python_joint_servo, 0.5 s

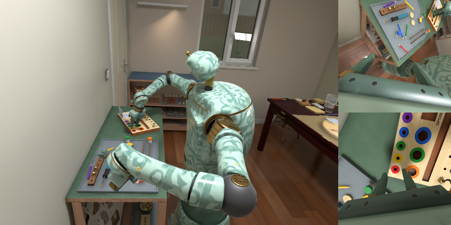R joints 108 71 -117 121 -136 85 -109, 441 -361 75, 20 -12 -97, -65 -76 -4, 40. L joints 117 80 -105 111 151 -86 8, 425 296 220, 2 -60 -80, -68 -59 43, 105. Torso joints 298. Base. Camera 367 873 735, -11 -90 -41, -99 10 6
right.servo_j([1.890, 1.242, -2.044, 2.116, -2.373, 1.480, -1.901])
right.gripper.move(0.040)
left.servo_j([2.035, 1.389, -1.826, 1.929, 2.641, -1.501, 0.146])
left.gripper.move(0.105)
torso.move(0.298)
base.move(0.000, 0.000, 0.000)

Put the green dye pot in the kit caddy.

right.servo_j([1.801, 0.919, -1.908, 1.889, -2.105, 1.539, -1.747])
left.servo_j([2.036, 1.389, -1.826, 1.930, 2.641, -1.501, 0.146])
